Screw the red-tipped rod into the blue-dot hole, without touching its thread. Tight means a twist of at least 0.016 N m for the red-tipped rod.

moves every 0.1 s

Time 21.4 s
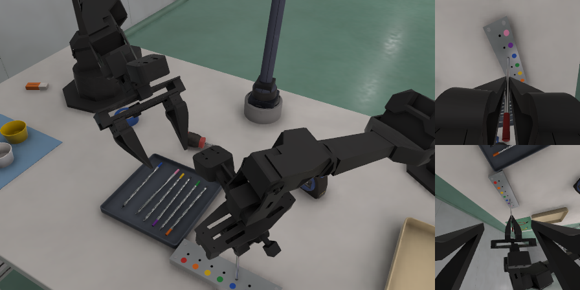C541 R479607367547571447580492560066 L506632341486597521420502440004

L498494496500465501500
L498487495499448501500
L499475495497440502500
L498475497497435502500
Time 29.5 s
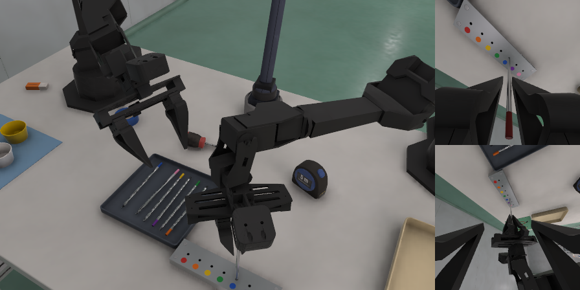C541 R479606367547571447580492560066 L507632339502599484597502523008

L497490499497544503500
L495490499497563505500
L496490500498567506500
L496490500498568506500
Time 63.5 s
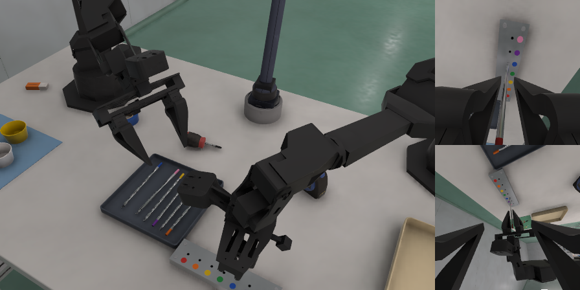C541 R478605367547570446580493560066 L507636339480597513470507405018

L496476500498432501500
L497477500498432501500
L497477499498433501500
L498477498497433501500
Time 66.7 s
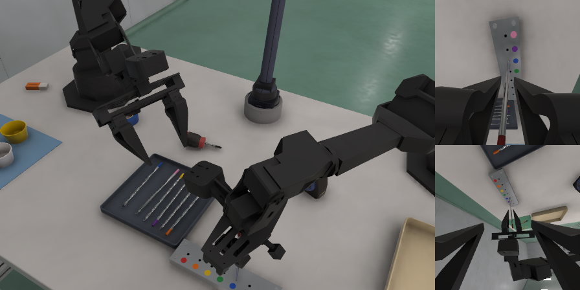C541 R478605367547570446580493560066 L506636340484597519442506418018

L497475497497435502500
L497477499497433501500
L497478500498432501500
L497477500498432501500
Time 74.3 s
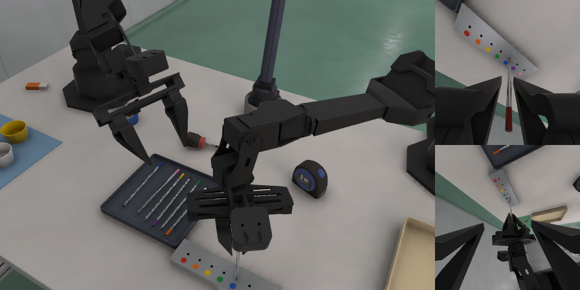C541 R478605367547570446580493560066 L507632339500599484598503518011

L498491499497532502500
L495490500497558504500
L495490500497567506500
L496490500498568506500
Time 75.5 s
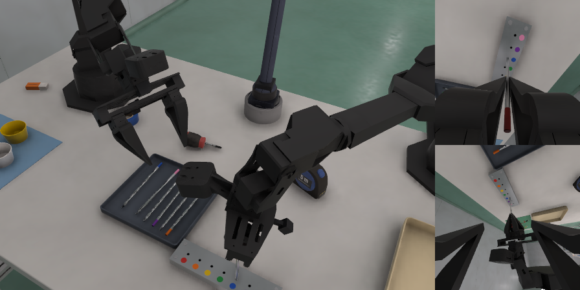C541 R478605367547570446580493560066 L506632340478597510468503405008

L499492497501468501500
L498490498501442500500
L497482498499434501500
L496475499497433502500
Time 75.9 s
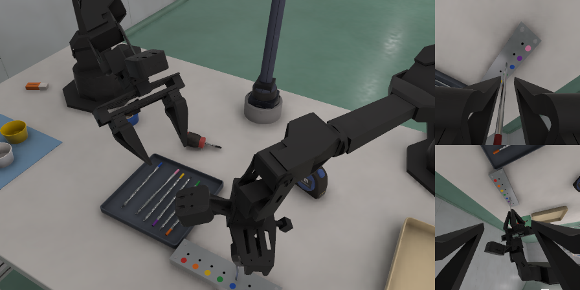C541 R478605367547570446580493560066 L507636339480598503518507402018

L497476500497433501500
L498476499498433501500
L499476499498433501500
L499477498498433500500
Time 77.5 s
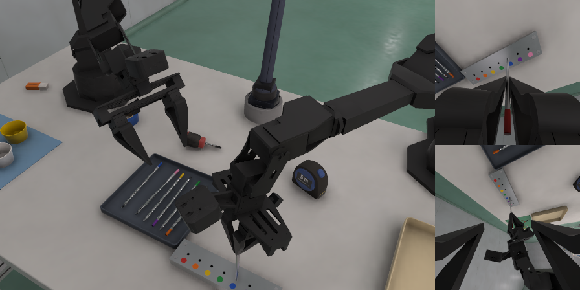C541 R478605367547570446580493560066 L506633340480598495543504410004

L499490500498567506500
L499490500498567505500
L499490500499559504500
L499491499499539503500
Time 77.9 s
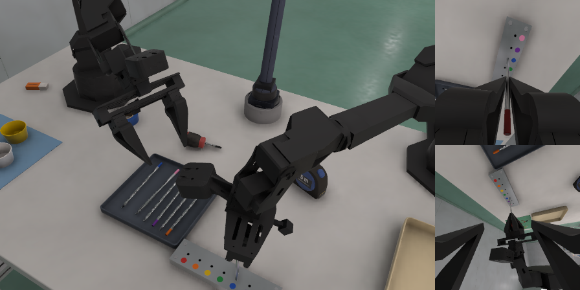C541 R478605367547570446580493560066 L506632340479597510466503406004

L499491498500518503500
hold
hold
L499491497500478501514
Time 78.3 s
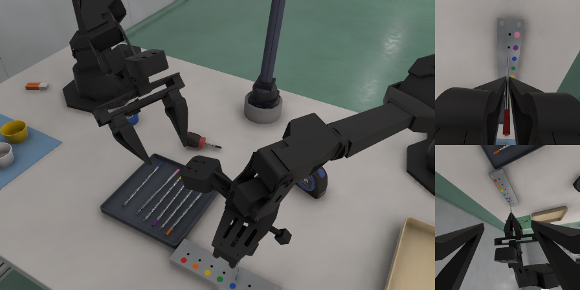C541 R478605367547570446580493560066 L506632341480597514452503413004

L499491496501455500500
L499491496500437499500
L498481498498433501500
L496475500497433502500
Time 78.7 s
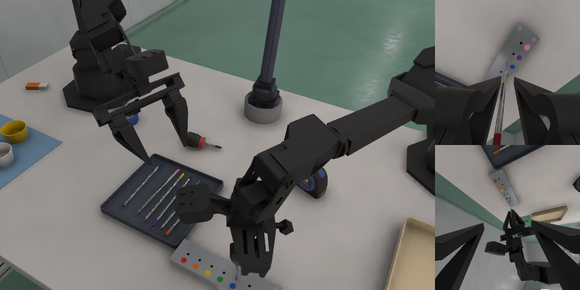C541 R478605367547570446580493560066 L507636339480598505511507401018

L497476500497433502500
L498477499497433501500
L499477498498433500500
L499477498498433500500
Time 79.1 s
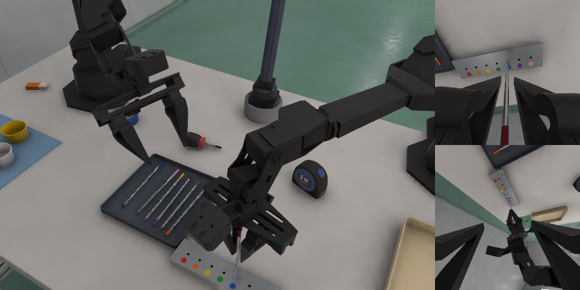C541 R478605367547570446580493560066 L507635339486598489579505439018

L499482498499432499500
L500490498500432498500
L500492499500439498482
L499491499499477500500
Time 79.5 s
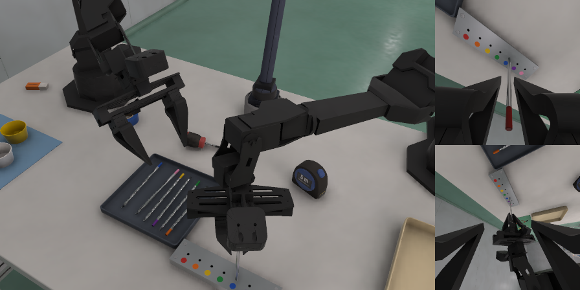C541 R478605367547570446580493560066 L507632339500599484599503514016

L498491500498520502500
L496490499497553504500
L495489500497565506500
L496489500497568506500
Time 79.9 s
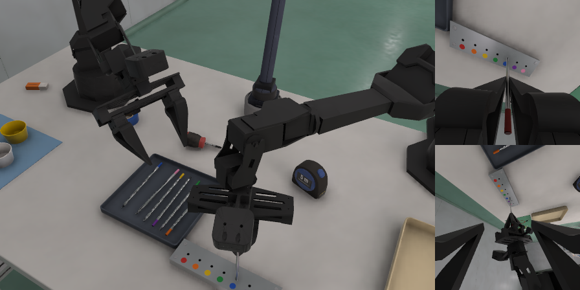C541 R478605367547570446580493560066 L507633339494599484597502475004

L496489500497568507500
L497489501497569506500
L498489501498568506500
L499489501498568505500
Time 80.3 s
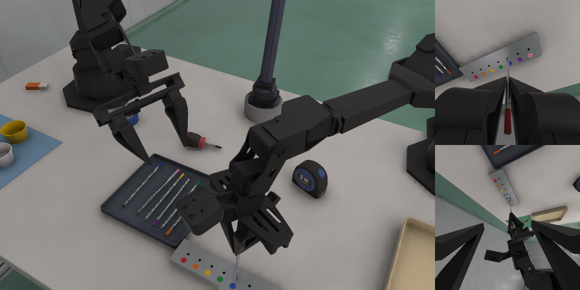C541 R478605367547570446580493560066 L506633339480598493548504412004

L499490501499567505500
L500490501499568505500
L500490500499560504514
L499491498499523503500
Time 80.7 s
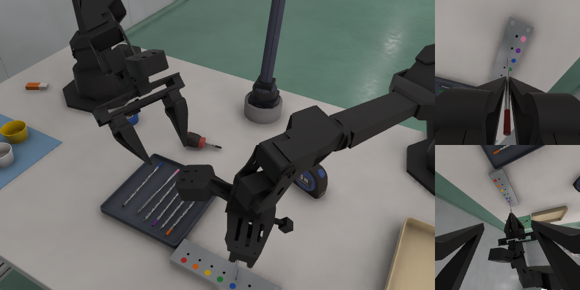C541 R478605367547570446580493560066 L506632340478597510471503404009

L499491497501479501500
L497491498501447501500
L497486499500435501500
L496476500497434502500
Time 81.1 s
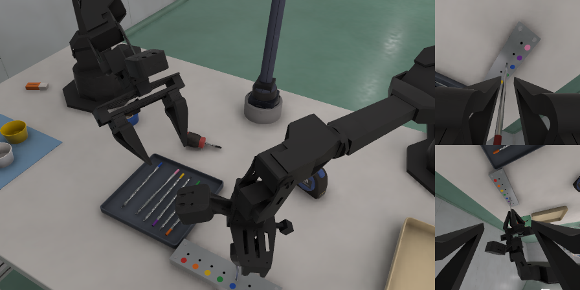C541 R478605367547570446580493560066 L507636339479598505512507401018

L496474500497433501500
L498476499498433501500
L499477498498433500500
L499477497498433500500
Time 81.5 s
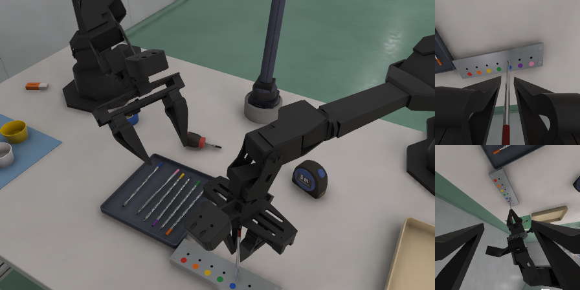C541 R478605367547570446580493560066 L507635339485598490580505440018

L499482497498433499500
L500490498500434498500
L500491499500439498482
L499491499499472500500
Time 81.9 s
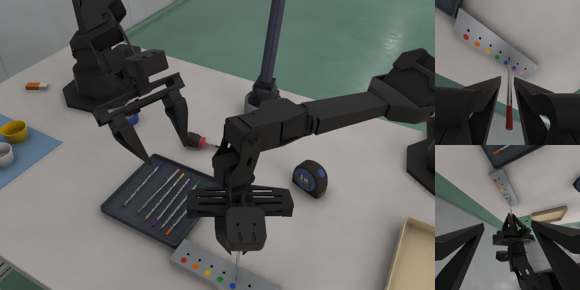C541 R478605367547570446580493560066 L507632339499599484599503513014

L499491499498514501500
L496491500497549504500
L495491500497565505500
L495491500497568506500
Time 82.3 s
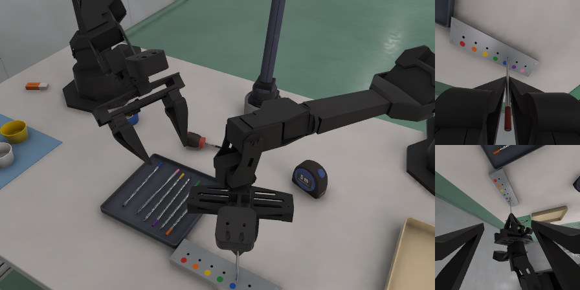C541 R478605367547570446580493560066 L507632339495599484598502479004

L496491501498568506500
L497491501498568506500
L498491502498568506500
L499491502498568505500
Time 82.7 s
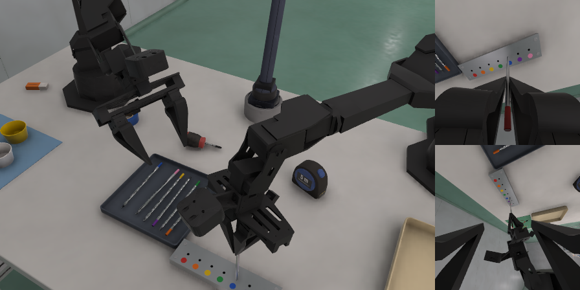C541 R478605367547570446580493560066 L506632339481598493552504415004

L500491501498568505500
L500492501499568504500
L501492500499566504500
L501492499499550503500
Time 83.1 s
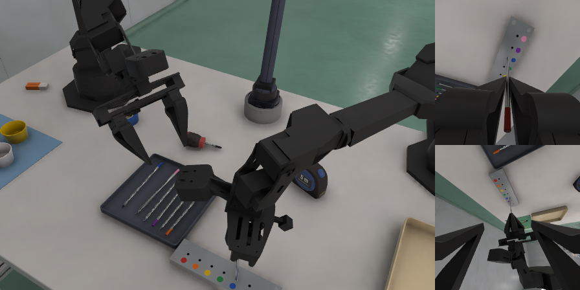C541 R478605367547570446580493560066 L506632340478597509474503404004

hold
L500493497500510502500
hold
hold
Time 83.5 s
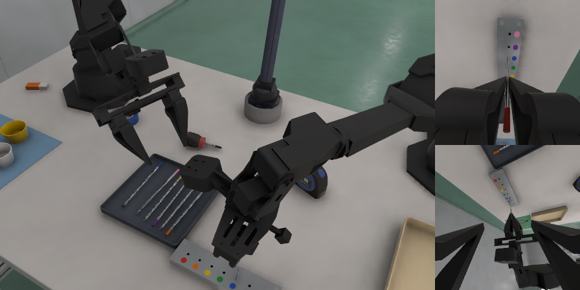C541 R478605367547570446580493560066 L506632341479597514452503413003

L500493497499500502516
hold
hold
hold
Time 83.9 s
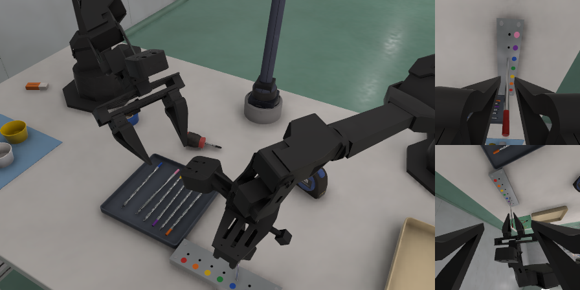C541 R478605367547570446580493560066 L506632340480597514451503413019

L499491498499500502511
L504486496
L510480493499500502503
L516471491
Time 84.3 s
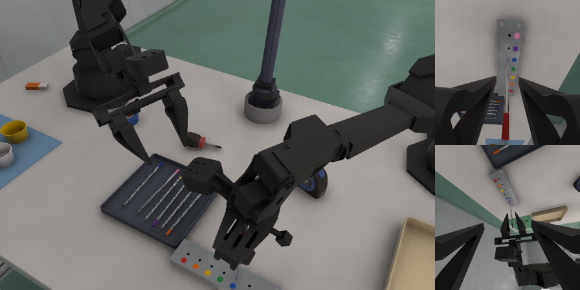C541 R478605367547570446580493560066 L507633340480597515451504413031

L519459490498499503507
L522446492
L524439496498500504506
L526437499498500504500
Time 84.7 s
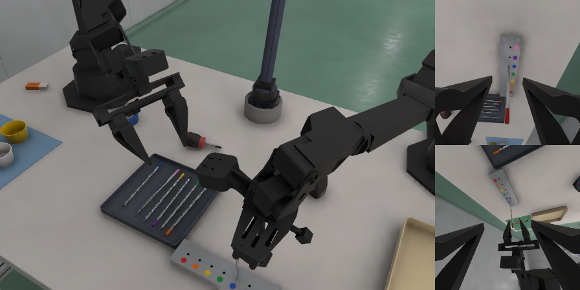C541 R478605367547570446580493560066 L513626338481597515452504412044

L527437501498500504504
L526440501
L524445502
L520454503
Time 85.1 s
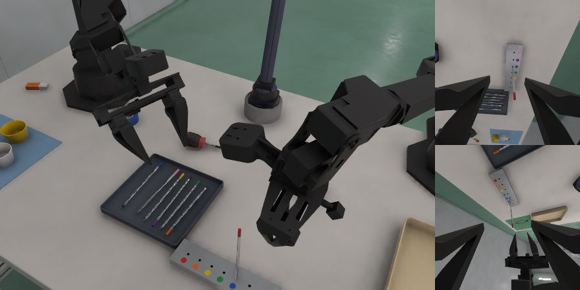C541 R478605367547570446580493560066 L521613337480597515452504412048

L515462503
L510470503
hold
hold
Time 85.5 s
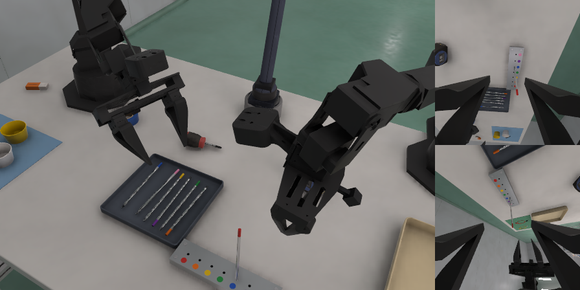C541 R478605367547570446580493560066 L524608338481597515452504412048

hold
hold
hold
hold
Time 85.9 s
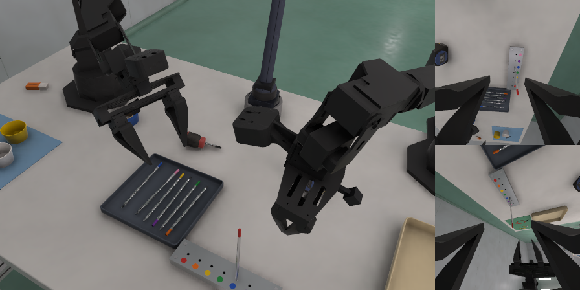C541 R478605367547570446580493560066 L524608338481597515452504412048

hold
hold
hold
hold
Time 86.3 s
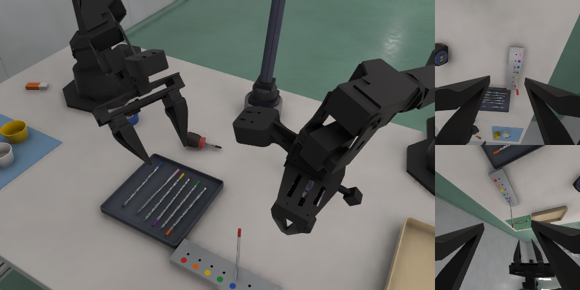C541 R478605367547570446580493560066 L524608338481597515452504412048

done
